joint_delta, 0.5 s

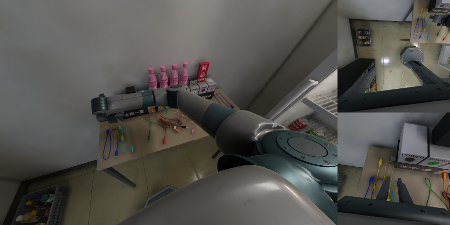R joints 68 6 -83 89 44 -94 89, 656 62 90, 40 -7 -92, -15 -99 1, 27. L joints -3 122 21 105 -50 100 -154, 405 478 505, -12 -4 -99, 3 -100 3, 128. Torso joints 813. Base. Head -27 50. Camera 124 -31 684, 58 -29 -76, -45 -89 0

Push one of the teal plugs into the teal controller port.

R481469485449477532497500 L500500500500500500500500 B500500500
